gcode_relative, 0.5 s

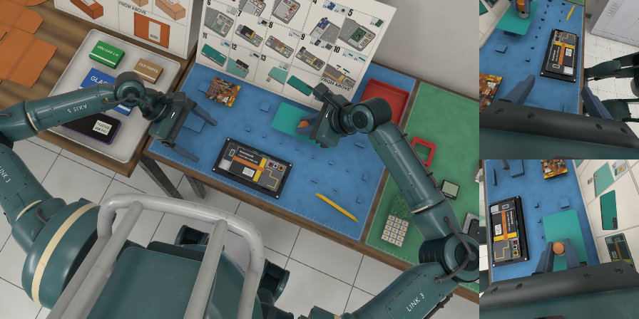R 513 -55 56, 1 55 -83, 100 -2 0, 20. L 381 154 62, -1 -74 -67, -100 1 0, 90. Base. Camera 128 -62 949, 26 12 -96, 40 -92 -1

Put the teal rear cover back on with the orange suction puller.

T1 G91 G1 X-96.4 Y53.8 Z2.0 A0.1 B-0.6 C-0.1 S0.0
